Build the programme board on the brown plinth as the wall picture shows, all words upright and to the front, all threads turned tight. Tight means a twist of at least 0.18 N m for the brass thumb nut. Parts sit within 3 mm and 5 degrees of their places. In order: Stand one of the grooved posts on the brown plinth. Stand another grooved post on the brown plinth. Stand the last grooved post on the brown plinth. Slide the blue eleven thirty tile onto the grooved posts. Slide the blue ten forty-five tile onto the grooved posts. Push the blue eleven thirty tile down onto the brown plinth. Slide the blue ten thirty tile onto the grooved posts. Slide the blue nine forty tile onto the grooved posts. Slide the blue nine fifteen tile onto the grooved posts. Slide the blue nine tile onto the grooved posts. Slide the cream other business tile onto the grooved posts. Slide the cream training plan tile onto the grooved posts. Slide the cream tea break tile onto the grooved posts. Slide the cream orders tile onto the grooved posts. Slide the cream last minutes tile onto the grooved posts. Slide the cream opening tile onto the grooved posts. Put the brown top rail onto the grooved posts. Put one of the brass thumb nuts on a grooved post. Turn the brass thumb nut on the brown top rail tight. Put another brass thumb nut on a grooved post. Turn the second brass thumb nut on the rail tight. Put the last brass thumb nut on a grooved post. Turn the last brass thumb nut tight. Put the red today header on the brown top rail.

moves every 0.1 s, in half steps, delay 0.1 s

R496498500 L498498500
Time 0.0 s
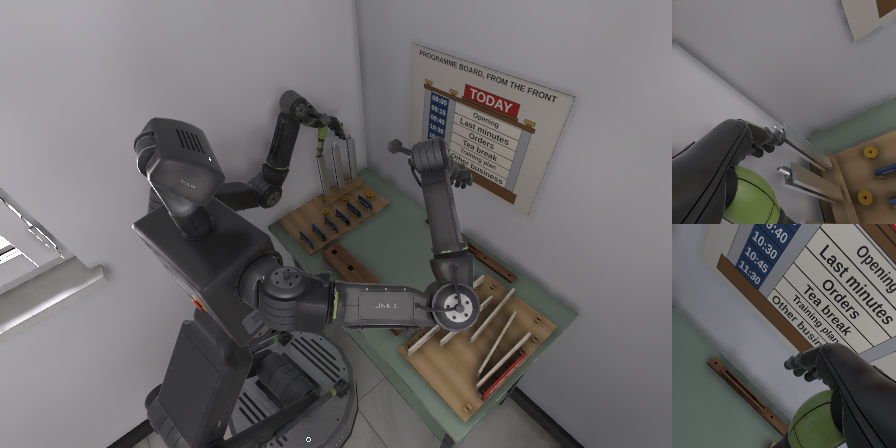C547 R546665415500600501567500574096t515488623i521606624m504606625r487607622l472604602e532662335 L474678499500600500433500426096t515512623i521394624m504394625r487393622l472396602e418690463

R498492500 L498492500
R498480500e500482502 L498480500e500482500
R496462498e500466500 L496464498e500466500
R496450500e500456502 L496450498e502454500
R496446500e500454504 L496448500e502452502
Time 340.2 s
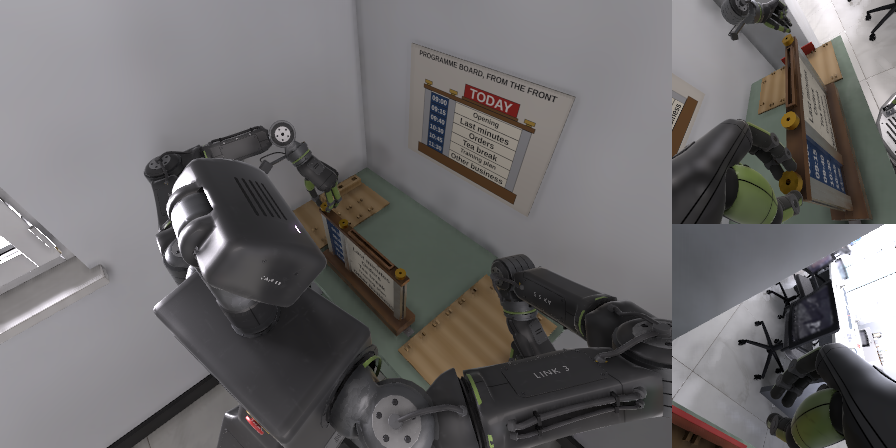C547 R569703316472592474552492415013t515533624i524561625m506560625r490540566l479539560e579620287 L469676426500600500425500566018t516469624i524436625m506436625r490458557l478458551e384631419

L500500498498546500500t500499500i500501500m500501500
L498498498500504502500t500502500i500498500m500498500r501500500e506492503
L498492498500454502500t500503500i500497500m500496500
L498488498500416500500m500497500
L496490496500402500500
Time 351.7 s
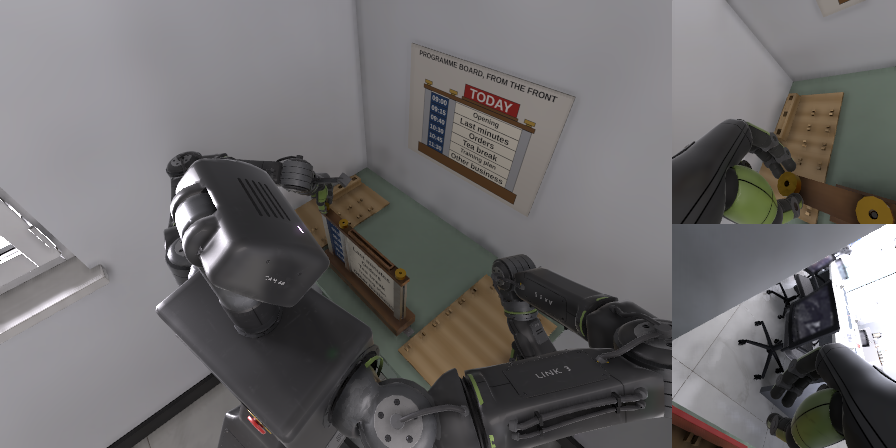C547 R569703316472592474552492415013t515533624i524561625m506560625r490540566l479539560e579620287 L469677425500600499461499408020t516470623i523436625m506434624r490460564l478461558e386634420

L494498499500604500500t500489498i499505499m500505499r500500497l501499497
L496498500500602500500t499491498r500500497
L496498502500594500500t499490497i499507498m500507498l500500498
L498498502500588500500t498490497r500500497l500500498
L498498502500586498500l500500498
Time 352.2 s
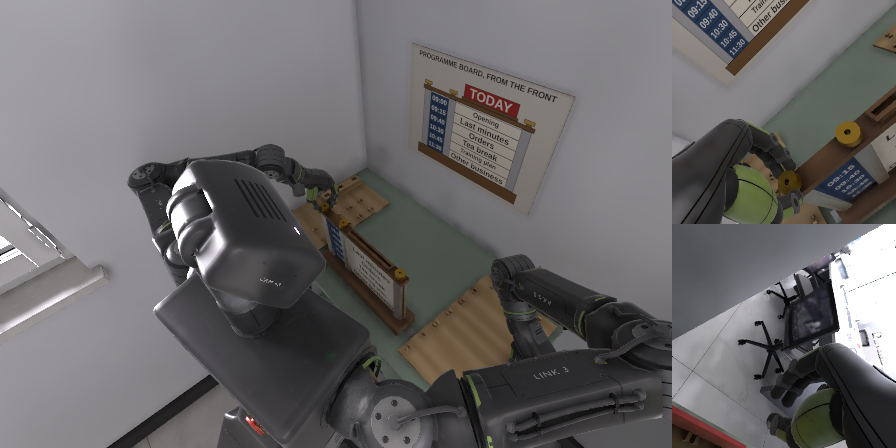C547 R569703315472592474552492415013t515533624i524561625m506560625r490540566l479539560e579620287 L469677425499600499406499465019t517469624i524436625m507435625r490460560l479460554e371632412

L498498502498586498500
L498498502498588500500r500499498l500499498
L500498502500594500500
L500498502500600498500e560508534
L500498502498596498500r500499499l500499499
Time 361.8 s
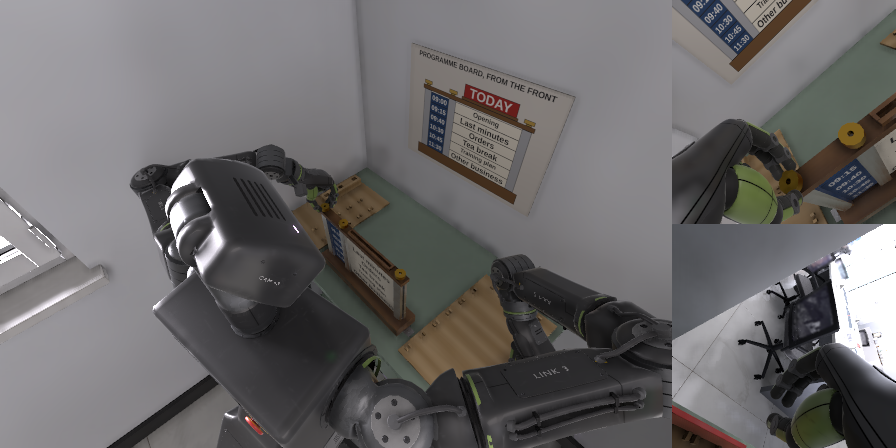C547 R569703316472592474552492415013t515533624i524561625m506560625r490540566l479539560e579620287 L469677426499600499405499469018t516469624i524436625m506436625r490460559l479460553e371634412

L498500500500588498500i499507498r500499498l500499498
L498500500500590498500
L500502500498596500500
L500502500498600500500r500499499l500499499
L500500500498598500500
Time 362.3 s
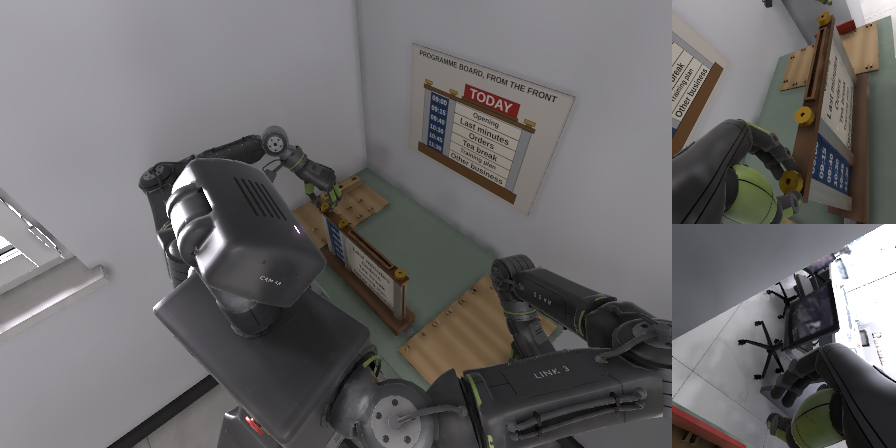C547 R569703316472592474552492415013t515533624i524561625m506560625r490540566l479539560e579620287 L469677426500600500410500544018t516469624i524435625m506436625r490459557l478459552e379637417

L500500500498588500500t499491497i499506498m500505498
L500500498500562500500t500497499i500502499m500502499
L498500498500536500500t500501500i500499500m500499500r500501501l500501501
L498500498498516500500t500503500i500497500m500497500
Lt500503500i500497500m500496500
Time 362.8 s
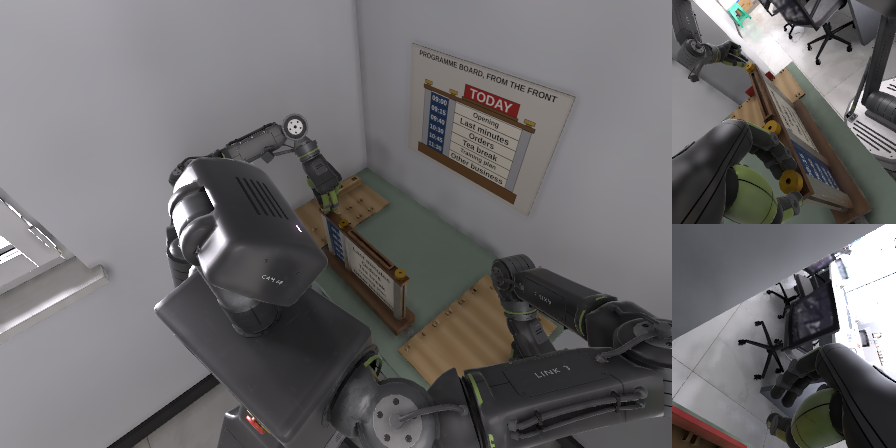C547 R569703316472592474552492415013t515533624i524561625m506560625r490540566l479539560e579620287 L469677426499600499442500581023t516471624i524433625m506434625r490459558l478459552e391640421

hold
hold
L498492498502462500500t500502500r500500503l500500502
L498488496502420500500t499502500i499500500r500500504l500500503
L496486496500400500500r500501504l500501503e420474466
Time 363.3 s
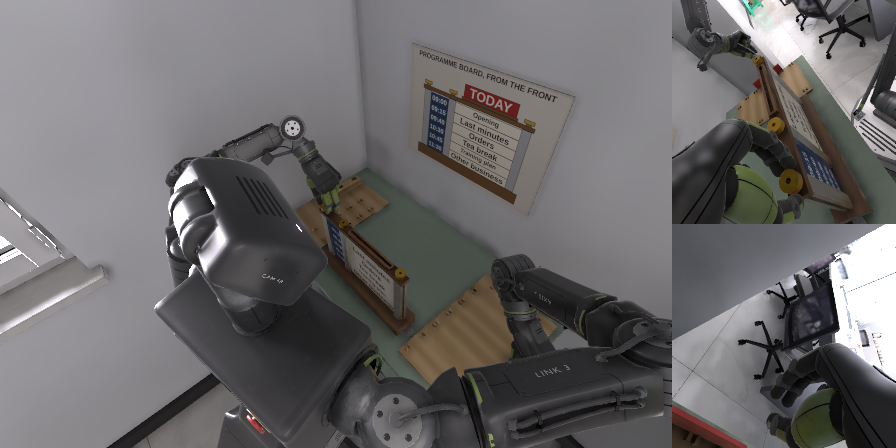C547 R569703316472592474552492415013t515533624i524561625m506560625r490540566l479539560e579620287 L469676426499600499416499554028t515474624i524431625m506431625r490460561l478459555e384639419

L498490496500396500500r500502503e432472466
L500494496500402498500r500501503l500500502
L500496496500408498500t500501500l501500502
L500498496500412498500r500499503l501501503
L502498496500412498500l501501503
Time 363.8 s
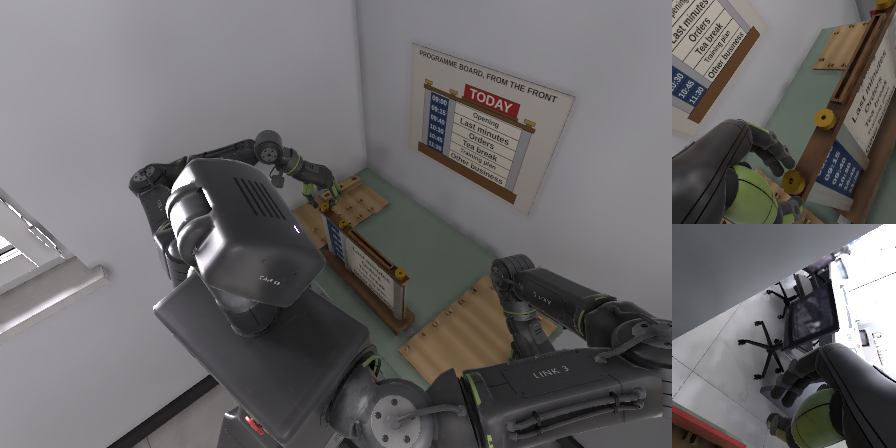C547 R569703316472592474552492415013t515533624i524561625m506560625r490540566l479539560e579620287 L469675426500600499405500470029t515475624i524431625m506431625r491461565l479461558e371633412

L500498498500412500500
L502498498500408500500t500496500i500504500m500504500
L502500498500398500500
L502504498500392500500i500504500m500504500
L502508498500396500500t500501500i500499500m500499500
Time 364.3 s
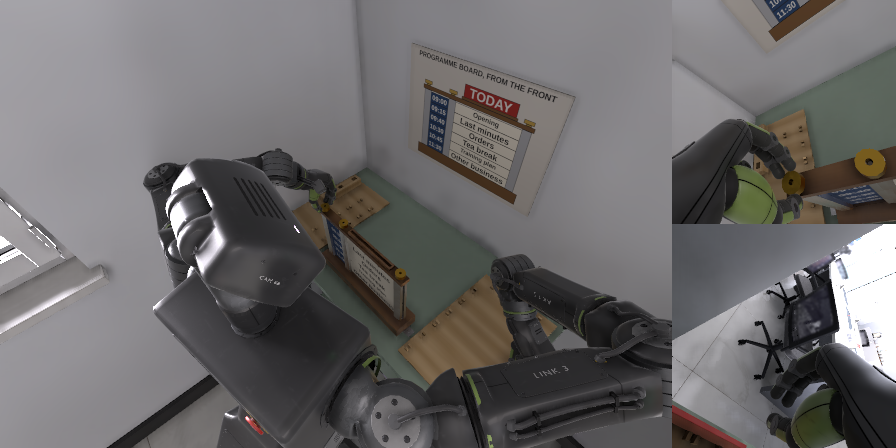C547 R569703316472592474552492415013t515533624i524561625m506560625r490540566l479539560e579620287 L469676425501600498457499410022t515471624i524435625m506435625r491460566l479461560e383638419

L500508498502430502500t501493498i499503499m500503499r499499499l500500499
L498504498500502502500t502482495i499508498m499508497r500500497l500500497
L496502498498562502500t503473490i498513496m499513495r500500497
L494500499500594502500r500500497l501500497
L494500501500604500500t501474490i498514496m500513495r500500497l501499497
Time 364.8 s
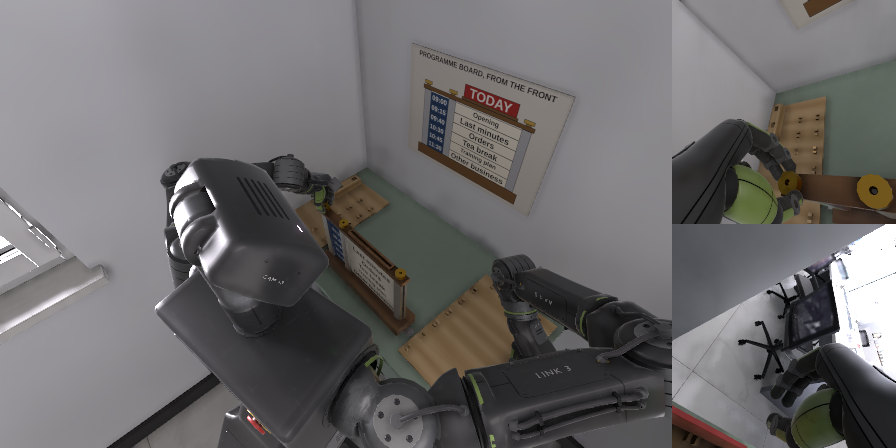C547 R569703315472592474552492415013t515533624i524561625m506560625r490540566l479539560e579620287 L469677425500600499439499421017t517468623i523435625m505436624r490460563l479461556e380638417

L496500502500598500500t500475491r500500497
L498500502500592500500t499476491i498515495r500500497l500500498
L498500500500590498500t498479492i498513496m500510496r500500497l500500498
L498500500498588498500t497482494i499511497m500509497l500500498
L498500500498588500500t497485495i499510497m500507497r500499498l500499498
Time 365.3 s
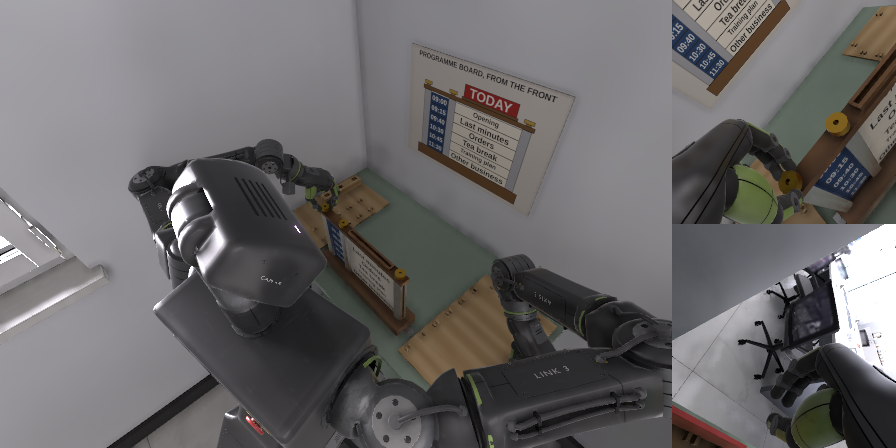C547 R569703316472592474552492415013t515533624i524561625m506560625r490540566l479539560e579620287 L469677426500600499401499485018t517468623i523435625m506437625r491460559l479460553e371635412

L498500500500592500500t497486495i499509497
L500500500500598500500t497488496i499508497m500507497l500499499
L500500502498600500500t497487496r499499499l500499499
L500498502498596498500t498484495i498510497m500509497e576518535
L500498500500576498500t499491498i499505499m500505499
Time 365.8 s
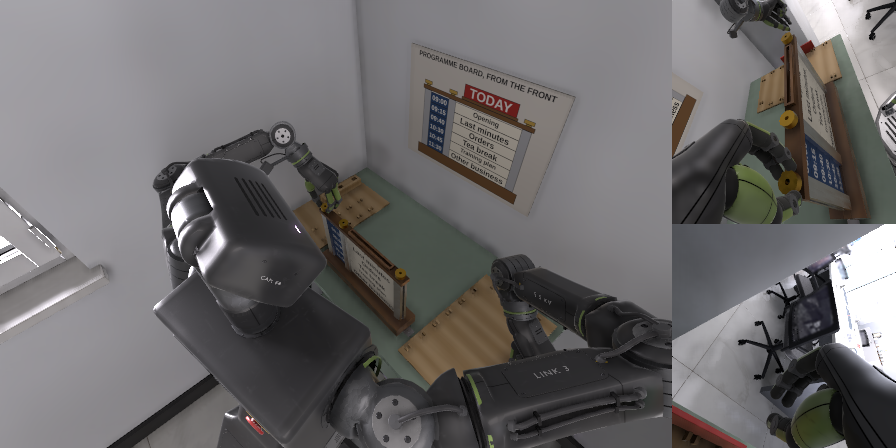C547 R569703316472592474552492415013t515533624i524561625m506560625r490540566l479539560e579620287 L469677426499600499425500566018t515469623i524436625m506436625r490459557l478458551e385640419

L500498500500546500500t500499500i500501500m500501500r501501501l500501500
L498496498500504502500t501502500i500498500m500498500
L498492498500454500500t500503500i500497500m500497500
L496490498500416500500
L496488496500400500500
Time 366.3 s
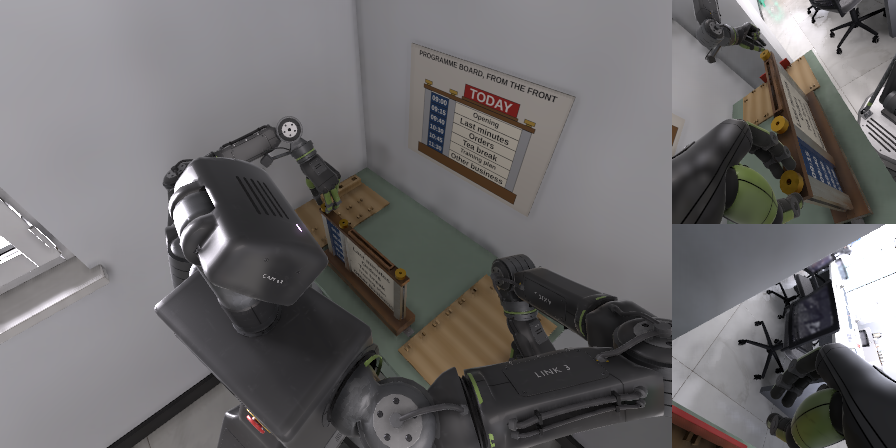C547 R569703316472592474552492415013t515533624i524561625m506560625r490540566l479539560e579620287 L469676426499600499417500556025t516472624i524432625m506433625r491460558l478459551e382639418

L498490496500398500500
L500494496500402498500
L502498496500410498500l500500501
L502498496500412500500t500502500m500499500r499500503l500500503
L502498498500412500500r499501504l500501503
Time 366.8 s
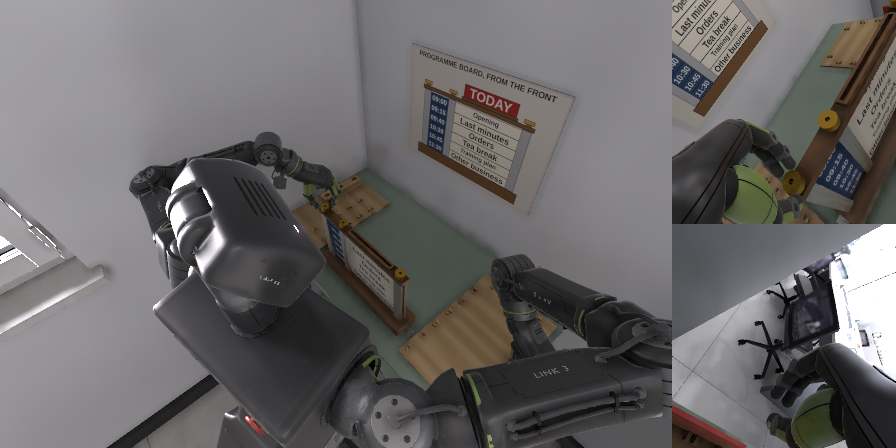C547 R569703316472592474552492415013t515533624i524561625m506560625r490540566l479539560e579620287 L469675426499600499407499463026t515473624i524432625m506432625r490460559l478460553e371635412

L500498498500412500500t500498500i500503500m501503500r499500508l501501507e517500514
L500500498500404500500i500504500m501505500l501501506
L502502498502394500500i500504500
L502506498502394500500i499501500m500501500
L502508498500402500500t500495499i499502499m499502499r500500498l500500499e604540538
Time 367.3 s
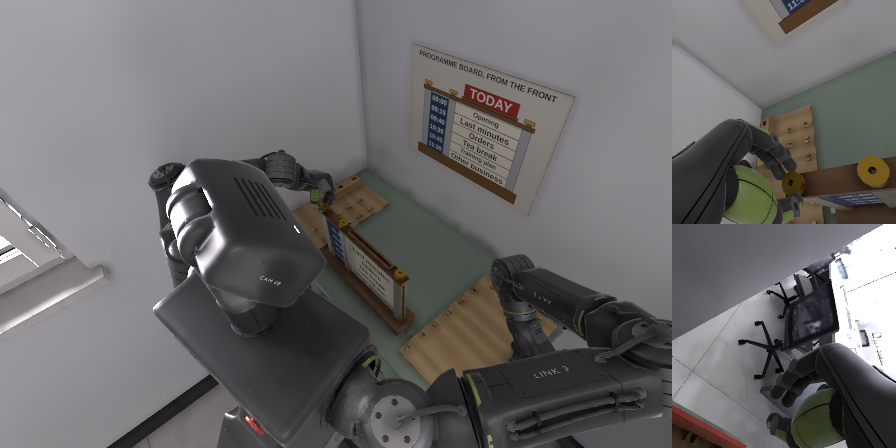C547 R569703316472592474552492415013t515533624i524561625m506560625r490540566l479539560e579620287 L469676425501600499464499407021t515471624i524435625m507435625r490460566l479461560e386639420

L500506498500456500500t501492498i499504499m499504498r500500497l500500498e552530515
L498504498500530502500t501491498m500505498l500500497
L494502499500580502500t501490498i500504499r500500497
L494502499498604500500t500489498i500505499m500505499r500499498l501499498
L496502498498606500500t500488497r500499498
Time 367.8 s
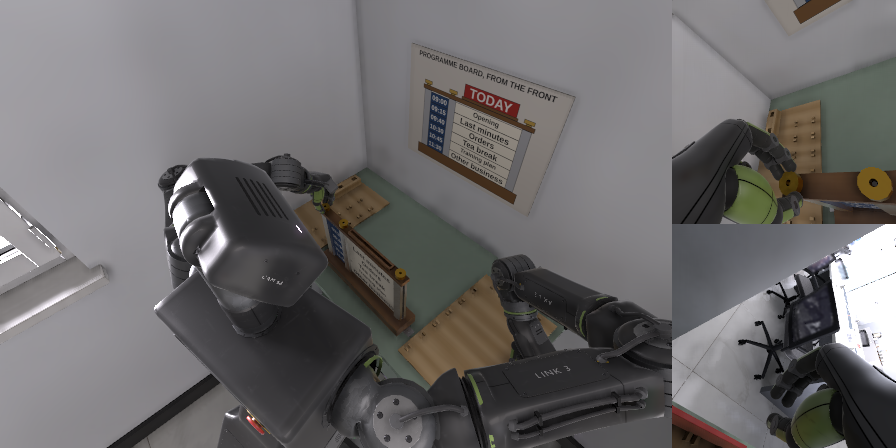C547 R569703315472592474552492415013t515533624i524561625m506560625r490540566l479539560e579620287 L469677425500600499439499420019t516470624i524436625m506436625r490460562l479461556e378639416

L498502500500596500500t500488497i499507499m500507498r500499498l500499498
L498502502500590500500t500487496i498508498m500508497r500499498
L498502500498590498500t500485496i498509498m500509497r500499498l500500498
L498502500498588498500t500484495i498509497r500499498
L498500500500590498500t500485495r500499497l500499498
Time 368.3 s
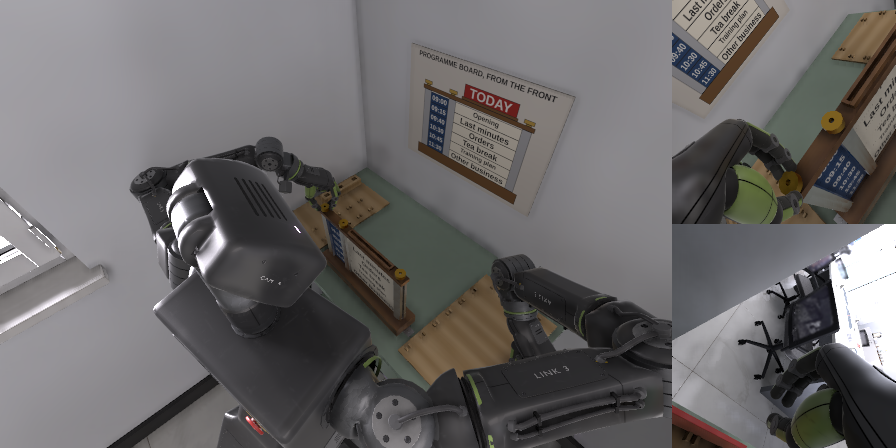C547 R569703316472592474552492415013t515533624i524561625m506560625r490540566l479539560e579620287 L469677426499600499400499501018t516469624i523436625m506437625r490458559l479460553e372636412

L498500500500596500500t500487496i499507498m500507498
L500500502498600500500t499488497m500506498r500499498l500499498e562518534
L500500502498598500500t498489497
L500500500500590500500t498491497i499506498m500505498
L500500498500564498500t499497499i500503499m500501500
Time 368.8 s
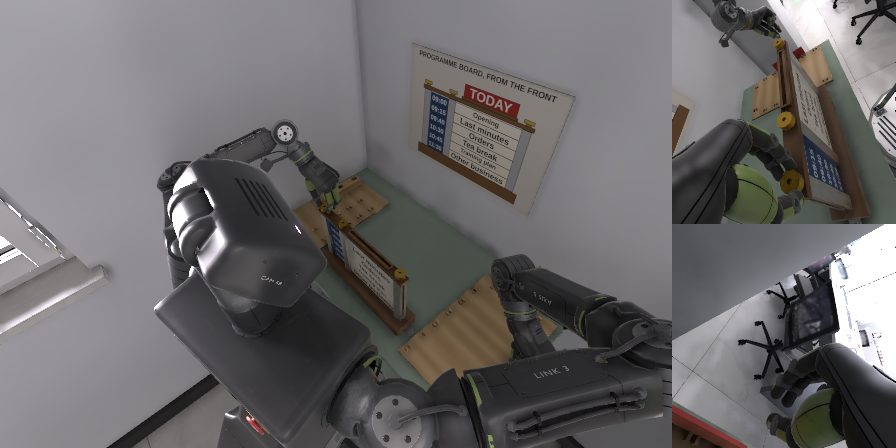C547 R569703316472592474552492415013t515533624i524561625m506560625r490540566l479539560e579620287 L469677426499600500434499575018t518470624i524435625m506438624r490457557l478458551e387641420

L498498498498530498500t499501500i500499500m500498501r500500501l500500501
L496494496498480500500t499503500i500498500m500495501
L496490496500432502500t499504500i500497500m500495500
L496488496500406500500
L498490498502396498500m500498500
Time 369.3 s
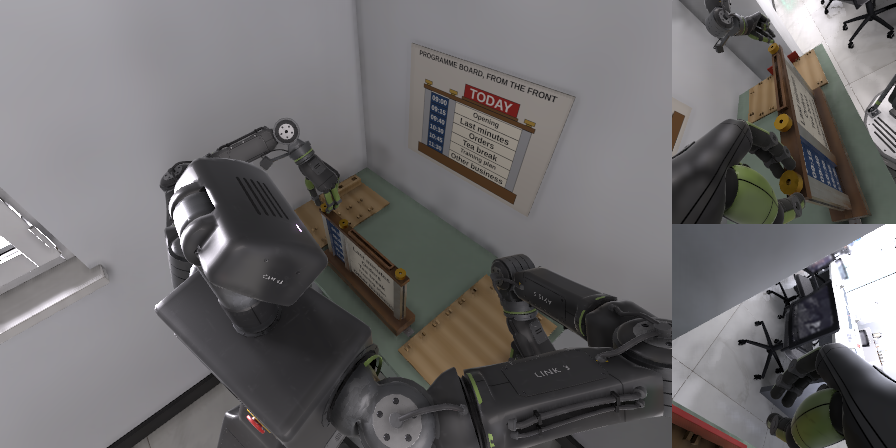C547 R569703316472592474552492415013t515533624i524561625m506560625r490540566l479539560e579620287 L468676426499600499408499539027t517474624i524431625m506432625r490457558l478458552e380639417

L500494498500400498500
L502496496500408498500
L502496496500412498500t499500500r500500502l501502502
L502496496500412498500t498501500r500502505l500501503
L500498498500412500500r500502505l501502505
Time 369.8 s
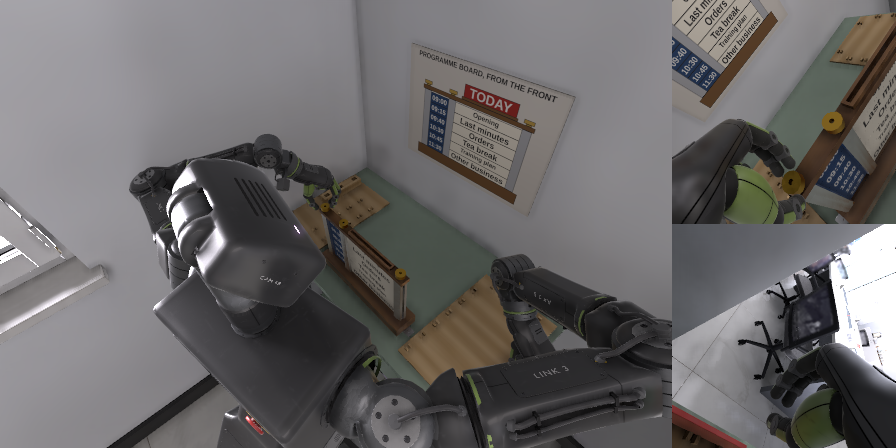C547 R569703316472592474552492415013t515533624i524561625m506560625r490540566l479539560e579620287 L469675425500600499407500464028t517474624i524431625m506432625r490458560l478460554e371636412

L500500498500408500500t498496500i500505500m500505500r500502506l501501506
L502500498500398500500t499496500
L502502498500392500500i500506500m500506500
L502506498500396500500t500497501i499500500m500500499e605530542
L500508498502422500500t501499500i500502499m500502499
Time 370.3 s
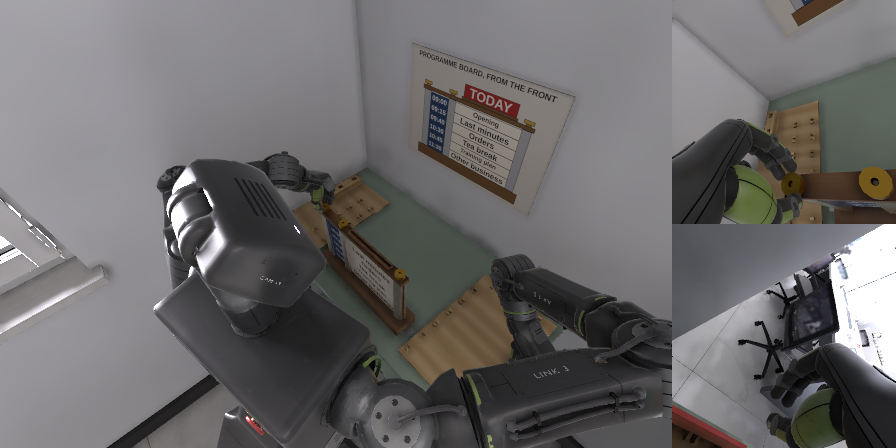C547 R569703316472592474552492415013t515533624i524561625m506560625r490540566l479539560e579620287 L469677425501600499480499402021t515471625i524435626m506435625r490460566l479461560e389642420

L498506498502488502500t502487496i499507498m500507497r500500498l500500498
L498502498500550502500t503477491i498513496m500513495r500500497
L496500498498588502500t503472488i498514495m499514494l501500497
L496500498498604500500t501473489r500500497
L498500498500602500500i498516495r500500497l501500497
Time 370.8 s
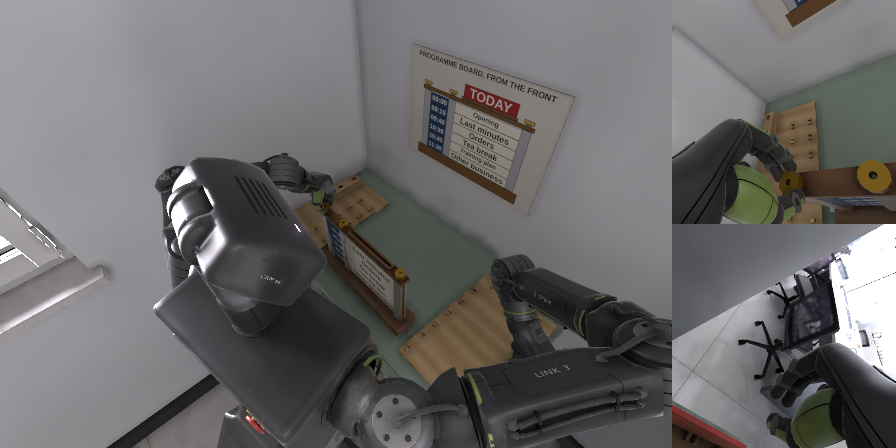C547 R569703316472592474552492415013t515533624i524561625m506560625r490540566l479539560e579620287 L469677425500600498436499424016t521468623i524436625m505439624r490460563l479461557e377639415

L500498498500596500500t495474490r500500497
L500498498500590498500t493475490i497517494m501511496r500500497l500500498
L500498498500582498500t491476490r500500497l500500498
L500496500500564498500t494488496i499508498m501506498r500500499l500500499
L498496500500540500500t499500500i501499500m499500499r500500502l500500501
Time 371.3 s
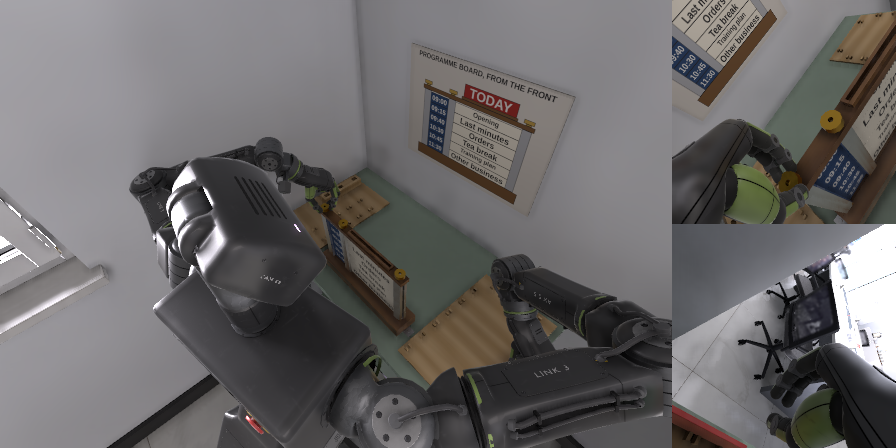C547 R569703316472592474552492415013t515533624i524561625m506560625r490540566l479539560e579620287 L469677426500600499401500489014t525467623i524437625m505439625r491460558l479461553e371636412

L498498498500522500500t498502500i501496500m499498499r500500502
Lt497504500i500495500m499496500
Lt498504500i500496500m500496500
hold
Li500499500
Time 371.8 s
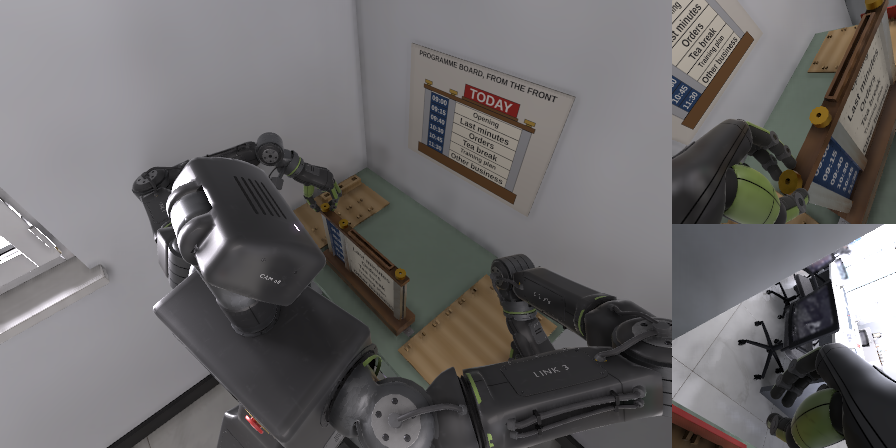C547 R569703316472592474552492415013t515533624i524561625m506560625r490540566l479539560e579620287 L469677426500600499400500498024t524472623i525431626m504435624r491460560l479461555e372637412

hold
Lt491498501i499506500m502502501r499500506l500500505
hold
Li499506500m502503501
Lt498501500i499502499m501500500
Lt501490497i499506498m500504498r500499499l500500499
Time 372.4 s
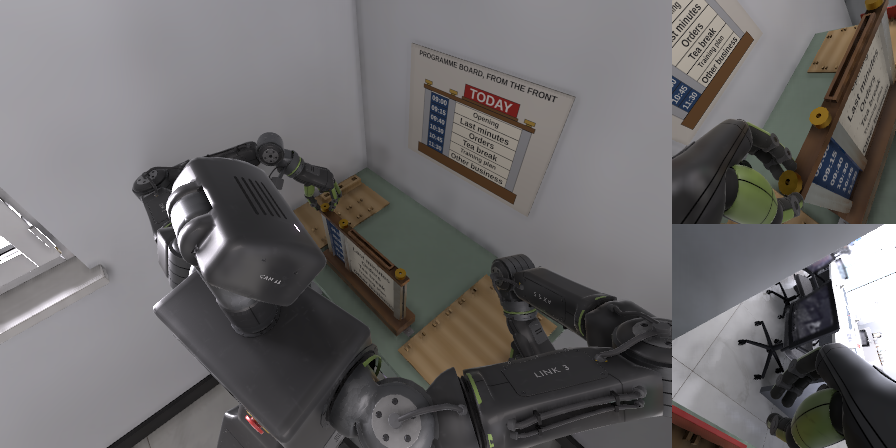C547 R569703316472592474552492415013t515533624i524561625m506560625r490540566l479539560e579620287 L469677426500600499400500498021t515472624i524435626m506436625r490460566l479461560e372637412

Lt503478493i498511497m500509496r500500497l501500497
L498498498500504500500t504471489i498515495m499513494
L498498498500528500500r500500497l501500497
L500498500500556500500i497516494m499514494r500500497
L500496500500568500500l500500498
L500496498502564500500i497517494m501512495r500500497l500500498
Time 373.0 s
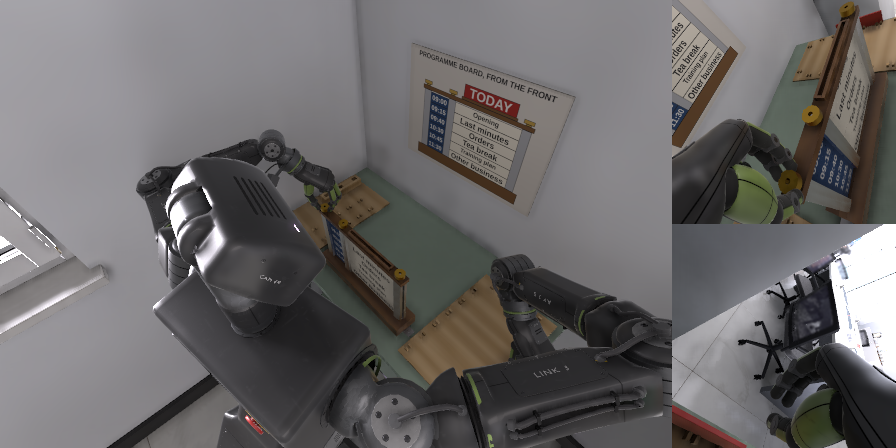C547 R569703316472592474552492415013t515533624i524561625m506560625r490540566l479539560e579620287 L469677426500600498403500525016t520468624i524436626m505439624r490460562l479461556e377639415

L500496498502540500500t498473489m501509496l500499498
L500496496500516500500t494473489r500499497l501499498
hold
Lt491474489r500499498l500499498
R500500500 Lt494480493i499514496m500506498
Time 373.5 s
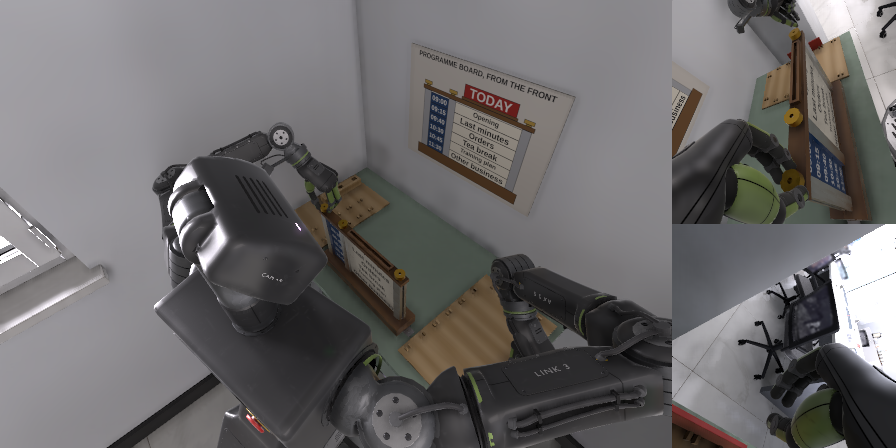C547 R569703316472592474552492415013t515533624i524561625m506560625r490540566l479539560e579620287 L469677426500600499412500548015t524468624i523435626m505441624r490459558l479459552e380641417

R501508508 Lt497493498i500505499m500502499r500500501l500501500
R502520520500496500500 Lt500501500i500499500m500499500l500501501
R503544532500486500500 Lt500503500i499497500m500497500
R502566540500478500500 L498494496t500505500i499495500m500495500
R501564526500484500500 L498480496t495508500i500493499m501490500r500500502l501501502
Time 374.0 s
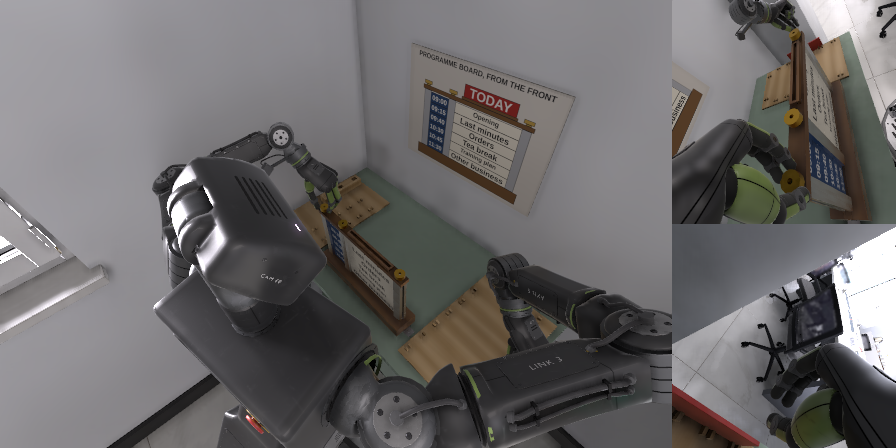C547 R569710321474592472558492419013t515533624i524561625m506560625r490540566l479539560e578625297 L469677426500600499412500548020t525471624i523433626m505438624r490459559l478460553e380641417

R499550510 L498460498500498500500t493507500i501496499m501489500r500500504l501502503
R500526500502498500500 L498428498502490500500t493504501i501499500m501492501r500500504l500501505
L494402499502480500500t495501500m500498501r500500504l500500504
L484392502500462500500t497500500
L474394505498446500500t498506500i500494500m500496500r500500502
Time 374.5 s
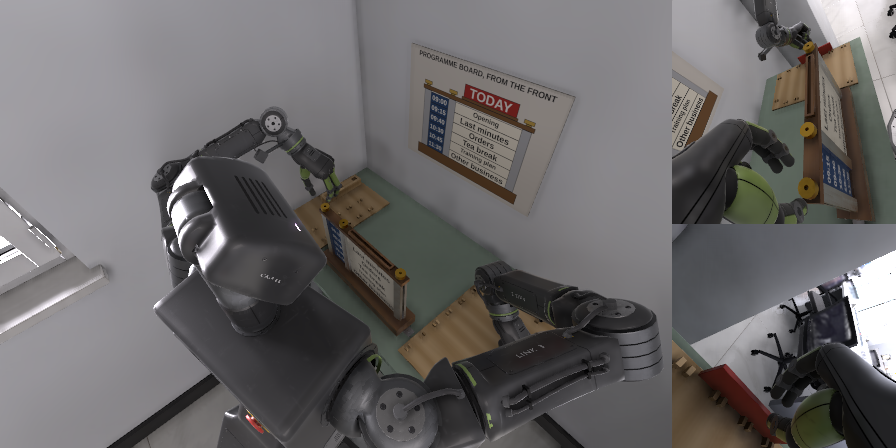C547 R569720324475592470563492422013t515533624i524561625m506560625r490540566l479539560e577630300 L468660427500600499408500538035t516478624i524428626m506427625r490460564l478461558e380635417

L461400508500436500500t499513500i500487500m500488500r500500502l500500501
L445410509500434500500
L427432509500436500500
L412460507500438500500
L403494497500438500500
